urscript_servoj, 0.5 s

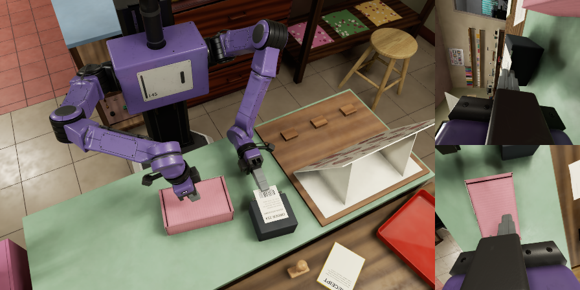R joints 111 22 84 68 -38 -99 -7, 606 -51 155, 13 25 -96, 99 -10 11, 0. L joints 136 16 20 121 -151 -76 82, 619 176 78, 99 -1 -15, -15 2 -99, 3. Torso joints 567. Base. Camera 1038 -138 1031, -54 20 -82, 36 93 -1
servoj([1.9296, 0.3759, 1.4641, 1.1936, -0.6637, -1.7354, -0.1244]) # right
rq_move(255) # right
servoj([2.3812, 0.2836, 0.3485, 2.1074, -2.6350, -1.3226, 1.4394]) # left
rq_move(247) # left
set_torso([0.567])
set_base([0.000, 0.000, 0.0000])

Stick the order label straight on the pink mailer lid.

servoj([1.9310, 0.3749, 1.4633, 1.1935, -0.6631, -1.7375, -0.1231]) # right
servoj([2.4238, 0.2881, 0.3485, 2.1267, -2.6247, -1.2986, 1.4222]) # left
rq_move(255) # left
set_base([0.000, 0.000, -0.0004])
